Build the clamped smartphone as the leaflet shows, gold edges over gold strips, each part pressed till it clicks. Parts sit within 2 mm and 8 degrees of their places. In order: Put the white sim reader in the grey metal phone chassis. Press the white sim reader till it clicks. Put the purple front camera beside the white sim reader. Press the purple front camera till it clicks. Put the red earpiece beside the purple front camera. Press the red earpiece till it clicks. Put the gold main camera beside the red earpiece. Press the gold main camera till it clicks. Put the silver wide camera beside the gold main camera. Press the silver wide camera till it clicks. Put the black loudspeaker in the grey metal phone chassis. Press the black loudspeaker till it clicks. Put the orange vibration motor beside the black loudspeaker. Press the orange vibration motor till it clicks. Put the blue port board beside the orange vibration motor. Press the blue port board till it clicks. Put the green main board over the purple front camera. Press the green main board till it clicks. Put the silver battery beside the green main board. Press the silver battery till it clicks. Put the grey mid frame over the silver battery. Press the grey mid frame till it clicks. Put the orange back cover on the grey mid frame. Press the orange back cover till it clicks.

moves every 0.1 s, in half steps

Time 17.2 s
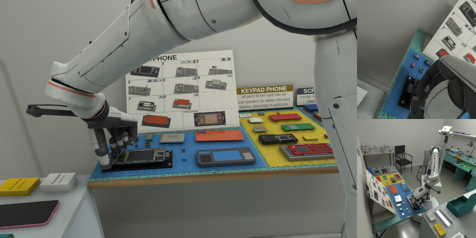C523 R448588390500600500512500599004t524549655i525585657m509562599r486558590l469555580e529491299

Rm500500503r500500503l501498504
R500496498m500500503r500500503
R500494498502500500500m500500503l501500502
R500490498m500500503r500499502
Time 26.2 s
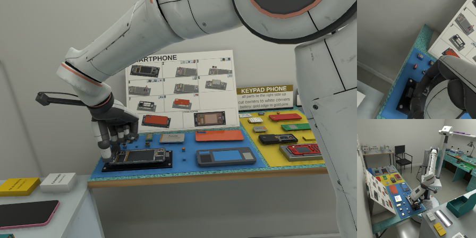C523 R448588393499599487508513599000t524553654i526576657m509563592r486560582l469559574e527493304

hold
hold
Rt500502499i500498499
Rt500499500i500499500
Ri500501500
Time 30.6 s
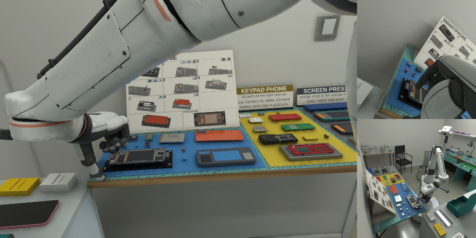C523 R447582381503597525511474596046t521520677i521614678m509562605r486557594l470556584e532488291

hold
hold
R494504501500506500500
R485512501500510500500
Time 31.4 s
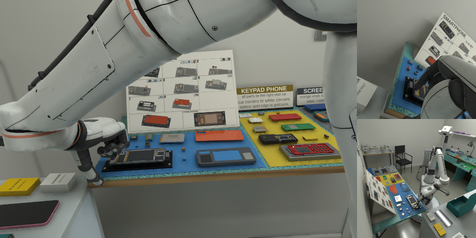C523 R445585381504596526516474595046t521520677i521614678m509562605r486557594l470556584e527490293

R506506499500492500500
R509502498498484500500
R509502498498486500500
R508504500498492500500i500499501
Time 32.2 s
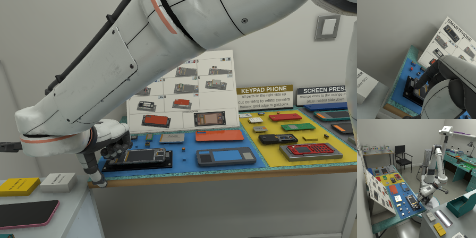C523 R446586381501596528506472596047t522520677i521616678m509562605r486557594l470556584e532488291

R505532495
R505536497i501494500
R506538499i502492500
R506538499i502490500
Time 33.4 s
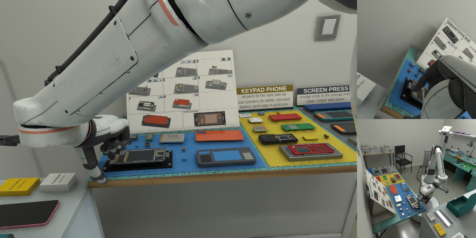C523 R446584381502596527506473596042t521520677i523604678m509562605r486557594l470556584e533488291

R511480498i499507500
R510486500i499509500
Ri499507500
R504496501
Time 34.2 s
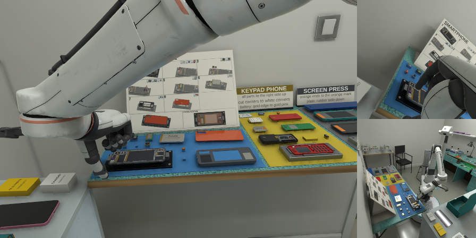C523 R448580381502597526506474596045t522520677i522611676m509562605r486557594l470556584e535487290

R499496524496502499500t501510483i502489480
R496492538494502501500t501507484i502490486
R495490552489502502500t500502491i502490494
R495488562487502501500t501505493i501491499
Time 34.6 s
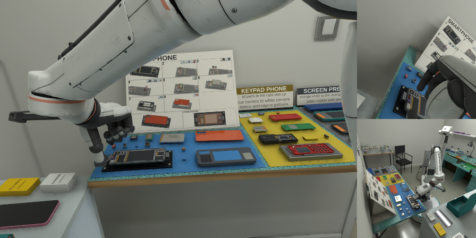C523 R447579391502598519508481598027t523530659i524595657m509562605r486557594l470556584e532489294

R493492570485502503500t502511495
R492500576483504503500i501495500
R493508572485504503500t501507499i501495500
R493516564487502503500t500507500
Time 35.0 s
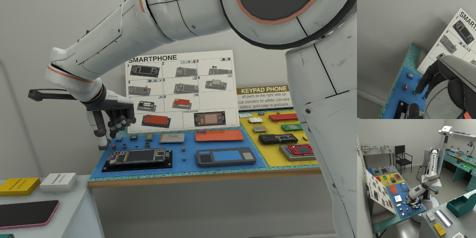C523 R445579404501600508510492599013t524541654i525589657m509562605r486557594l470556584e525493304

R495516554491502502500t500500499i500497498r500501499
R497514544494502501500t501509496i502488494m500500497r500501497l500500498
R499510535496502501500t500501500i500499500m500500501r499500500l500500501
R500508529498500502500t500500501m500500501r500500501l500500501
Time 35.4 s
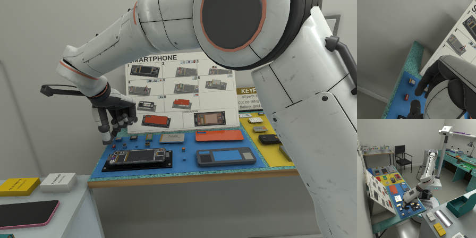C523 R444583414501600500511499599002t525548652i526581654m509561604r486557593l470556583e519499313

R498504518500500502500t500506499i500497499m500500499r500500499l500500499
R498502510t499501501i499502501m500501500r500500501l501500500
Rm500500501r500500501
R502500500t500497502r500500501l500500501
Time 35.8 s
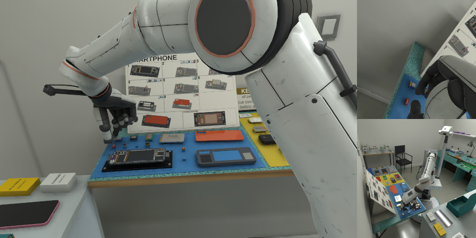C523 R443584417500600500511500599004t524548654i525585656m509562605r486557594l470556584e518501315

Rm500500501
R502498498
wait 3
R501498496
hold
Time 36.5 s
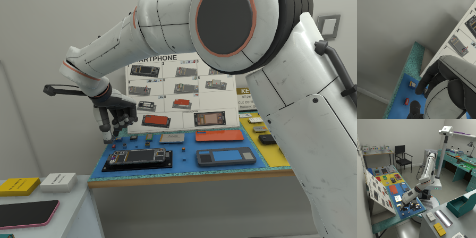C523 R443584417500600500511500599006t524547655i525586657m509562606r486557594l469556585e518500314

hold
hold
R498508500
R496520501
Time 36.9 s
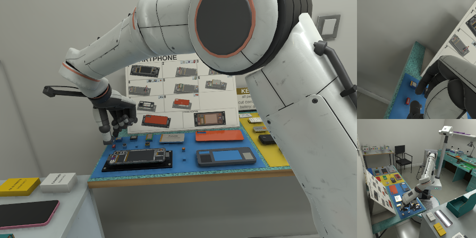C523 R442585417500600500511500599006t524547655i525586657m509562606r486557594l469556584e518501315

R494528501
R494526499
R496516497
R500508498
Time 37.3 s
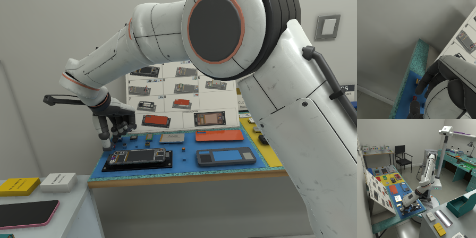C523 R441590417500600500511500599006t524547655i525586657m509562606r486557594l469556584e516502316

R502504498
hold
R502500500
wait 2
R500498498
Rt500504500i500497500
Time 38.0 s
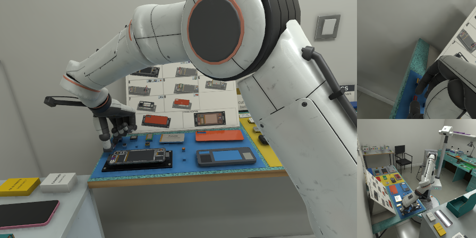C523 R441591417500600500511500599006t524547655i525586657m509562606r486557594l469556584e516502316

Rt500506500i501495500
Ri501495500
Rt500504500i501495500
Rt500499499i500499499
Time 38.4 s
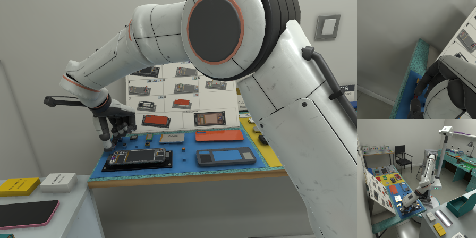C523 R441591417500600500511500599000t524551655i526583657m509562606r486557594l469556584e516502316

Rt500501498i500497498m500500497r500500498l501500498
Rt500502498i500496498m500499495r500500496l501501496
R502496498t500504498r500500496
R502492498m500500495r500500496l501501496
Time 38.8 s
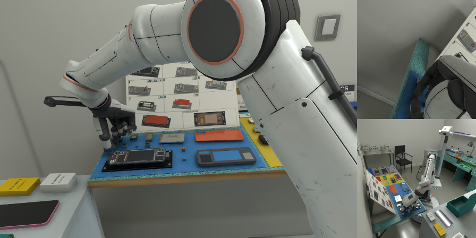C523 R441591417500600500511500599000t524550655i526582657m509561601r486557590l470557581e516502316

R502488498m500500495r500500496l501501497
R500484500m500500496r500500496l500501497
R500478500i501496498m500500496r500501496l500501497
R502476498
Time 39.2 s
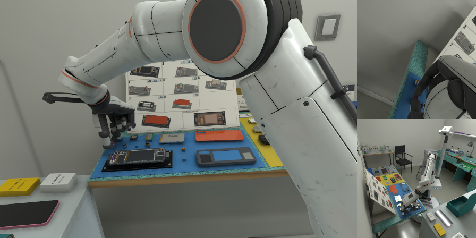C523 R441588417500600500512500599000t524551654i526582657m509561596r486557585l470558577e517502315

R502482498500498500500m500501497r499501497l500501497
hold
Rm500502498r500502498
hold
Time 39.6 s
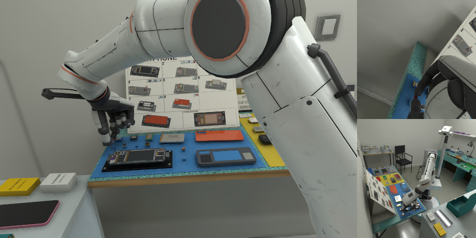C523 R441586417500600500511500599001t524551654i526582657m509563592r486559582l469559574e517501315

hold
R503492496
R504484491498500500500
R508484473496502501500
R513488456496502501500
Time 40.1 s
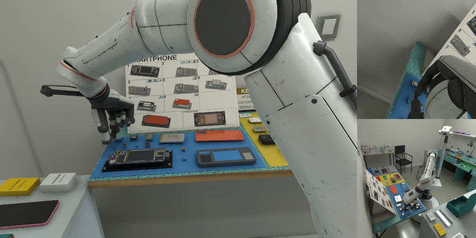C523 R442584415500600499511501599001t524551654i526582657m509564592r486560582l469559574e518500314

R519492441494500501500
R520496433490500500500
R521502439490502500500
R517508450492502500500
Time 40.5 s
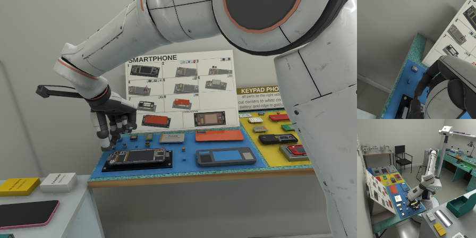C523 R445583403499600494512506599001t524551654i526582657m509564592r486560582l469559574e524495307

R511512468
R506516483
R504514493
R502508498
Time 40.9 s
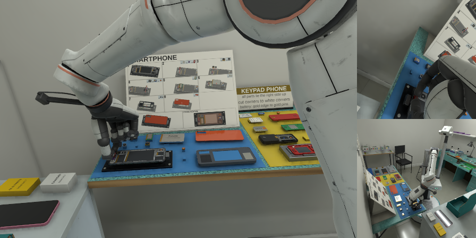C523 R447587396499600492512508599001t524551654i526582657m509564592r486560582l469559574e525493305

R502502500
hold
hold
Rt500502500i500498499
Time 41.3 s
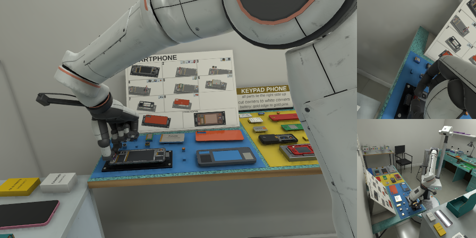C523 R447588396499600491512509599001t524551654i526582657m509564592r486560582l469559574e525494305

Rt500500499i500499500
Rt500499500i500501500
Rt500498500i500502500
Rt500497500i500503500
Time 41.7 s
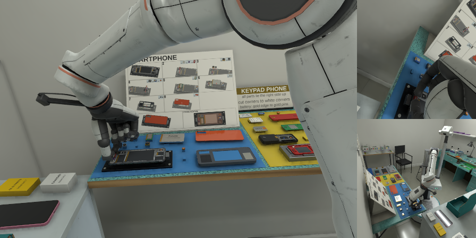C523 R447588397499600491512509599002t524550654i526583657m509564592r486560582l469559574e525494305

Rt500493500i499508500m500499506r500498504l501498503
Rt500493500i499508500m500498509r500498506l500498505
Rm500499510r500499504l500499505
Rm500500507r500500503l500500504
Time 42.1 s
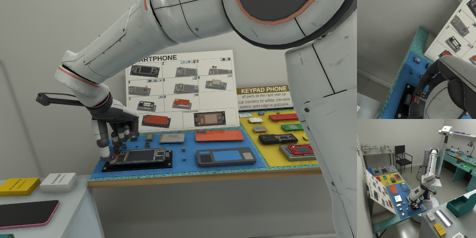C523 R447588397499600491512509599013t524542654i525591657m509562601r486558587l469557579e525494305

Rr500500503l500500504
Ri499501499m499500502
Rr499500503l500500502
Rm500500501r499500503l501499502
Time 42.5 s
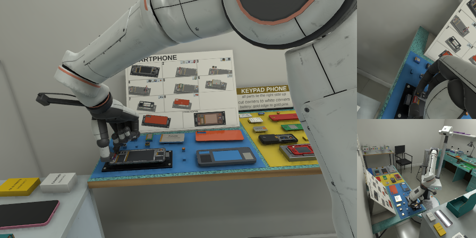C523 R447588397499600491512509599014t524541655i524592656m509562605r486558590l469557583e525494305

R502496498r500500503
R502494500i500499500
R502490502r500500501
R504490509
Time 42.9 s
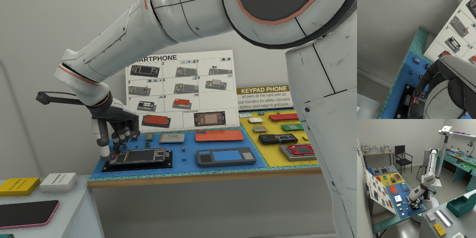C523 R447587397499600491512509599014t524541655i524592656m509562605r486557593l470556584e525494305

R508494520502500500500
R508498522504500501500
R503502513
R504508503
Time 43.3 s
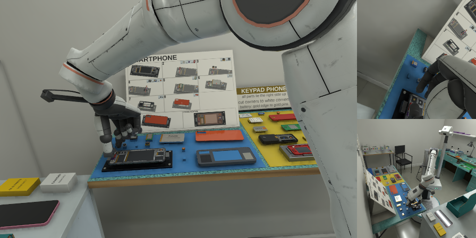C523 R448586401499600493512507599014t524541655i524592656m509562605r486557593l470556584e525494307

R502516498
R502522498
R503530496t501500501
R503536496
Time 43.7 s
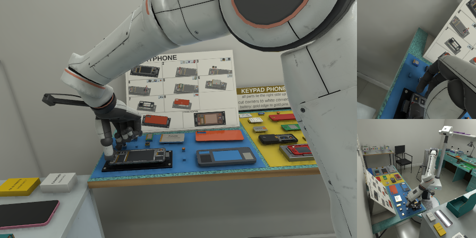C523 R448589401498600493512507599014t523542652i524592656m509562605r486557593l470556584e525494307

R503538496
R503538496t502500505i500499500
R504534499t503499507
R504520501
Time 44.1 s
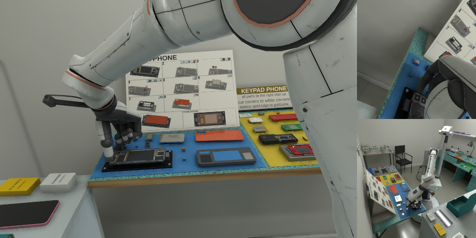C523 R448589400498600493512507599013t523543650i524592656m509562605r486557593l470556584e525494307

R504498503t503499508
R503482505t503498507i500499500
R507470504t503497507
R508470500t501499502
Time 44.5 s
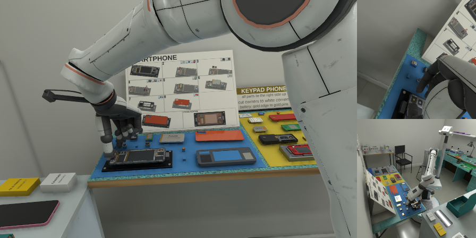C523 R449586401499600493512508599014t526541658i524592657m509562605r486557593l470556584e525494306

R511474498t499501497
R511486498t498501496
hold
hold
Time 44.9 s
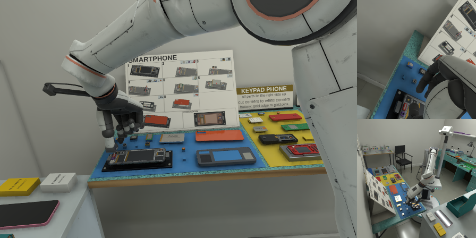C523 R450583401499600493512507599014t524542655i524591657m509562605r486557593l470556584e527493305

Rt500500499
hold
R506496501t500505500i501495500
R515494507500498500500
R529492518t500504500i501495500
R544490532500496500500t500502500i500496500
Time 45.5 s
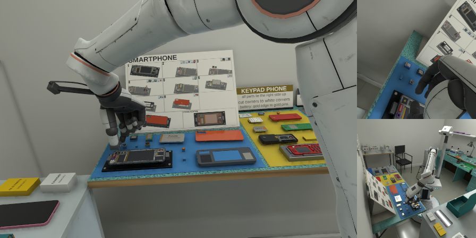C523 R453582403499600493511507599007t525546655i525587657m509562605r486557593l470556584e528492305

R558492543500494500500t500502500
R565496549502492500500t500499500i500499500
R562502546502494500500t500502498i501496498m500500499r500500499
R548506535502496500500t500501500i500499500m500500501r500500501
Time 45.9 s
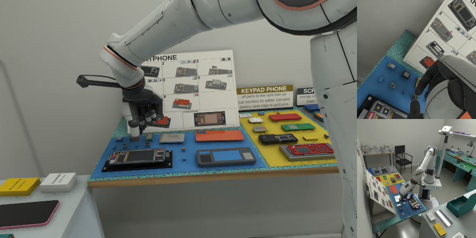C523 R464581412500600493507507600005t525547655i526584657m509562605r486557593l470556584e533491307

R536508524t500503499i500497499m499500500r500499500
R523506515t500501501i500502501m500500501r500500501
R512502509i500501500
hold
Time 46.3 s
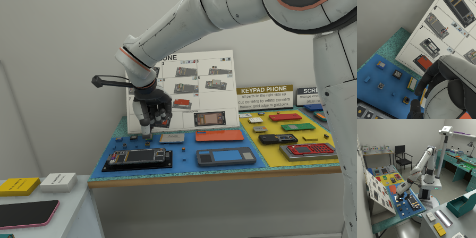C523 R471583417500600494505506600002t525550655i526584657m509562605r486557594l470556584e535491308

R502498498
hold
hold
R498510500500498500500
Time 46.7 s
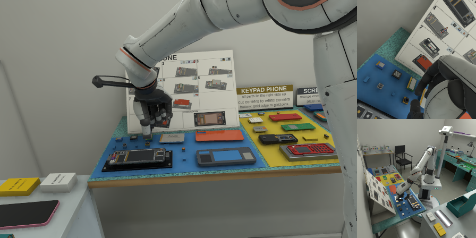C523 R471583418500600494505506600002t525550655i526584656m509562606r486557594l470556584e535491308

R494520499
R492526498
R492524498
R496520497
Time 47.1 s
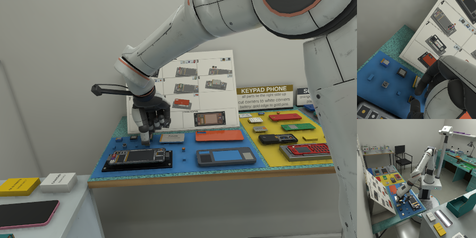C523 R470589418500600494505506600002t525550655i526584656m509562606r486557594l470556584e533492310

R500512498
R502504498
R502502498
hold
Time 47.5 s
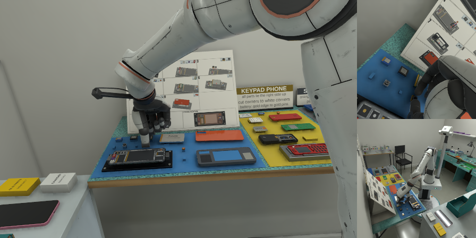C523 R470590418500600494505506600002t525550655i526584656m509562606r486557594l470556584e533493310

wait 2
Rt500505500i500495500
hold
Rt500505500i501495500
Rt500500499i500499499
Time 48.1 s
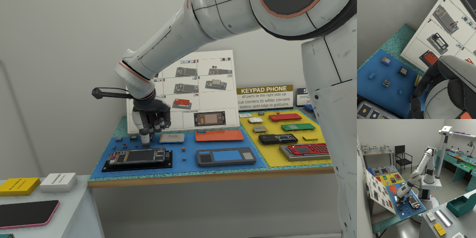C523 R470590418500600494505506600000t525553655i526580657m509562606r486557594l470556584e533493310

Rt500502498i500498498m500500498r500500498l501500499
Rt500503497i500497498m500499495r500500496l501500496
Rr500500496
R502494498m500500495r500500496l501501496
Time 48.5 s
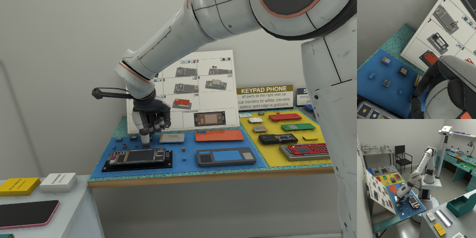C523 R470590418500600494505506600000t524553654i526580656m509561601r486557590l470556581e533493310

R502490498m500500495r500500496l501501497
R500486500t501503499m500500495r500501496l500501497
R500482500m500500496r500501496l500501497
R502476498m500501496r500501496l500501497
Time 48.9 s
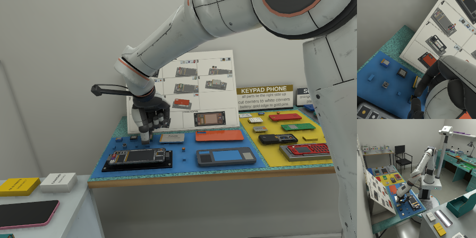C523 R469588418500600494505506600000t525553654i526580656m509561595r486558585l470557577e533492310

R503478496
Rm500502498r499502498l500501498
hold
hold
R498490498
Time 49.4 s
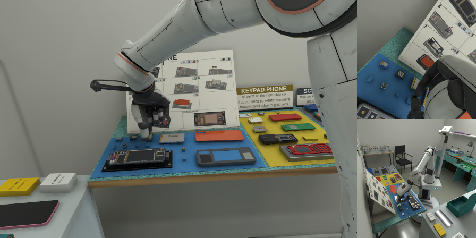C523 R470585418500600494505506600000t525553654i526580656m510563592r486559582l469559574e534492309

R493482492500502500500
R476478479500504500500
R458480465500506500500
R440488453500508500500
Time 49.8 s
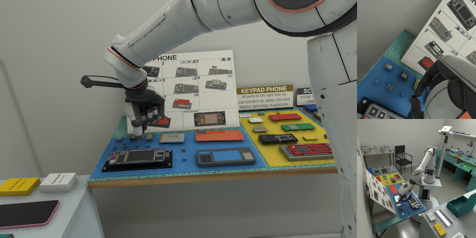C523 R464581413499600494507506600000t525553654i526580656m510563592r486559582l469559574e532492307

R435496448500510498500
R441506451500510498500
R453514460500506500500
R469520473498504502500
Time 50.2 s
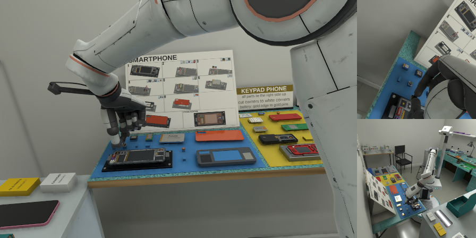C523 R451583403500600495514505599000t525553654i526580656m510563592r486559582l469559574e527493306

R484520487
R497518495
R503510496
R502502498
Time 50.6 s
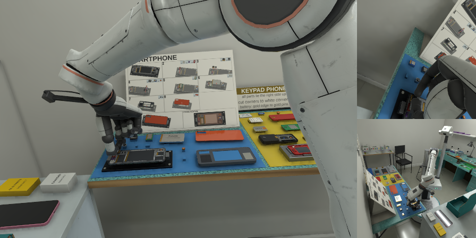C523 R449587401500600494515506599000t525553654i526580656m510563592r486559582l469559574e525494306

hold
hold
Rr500501499
Rt500501500i500499500r500500499
Rt500499500i500501500r500499500
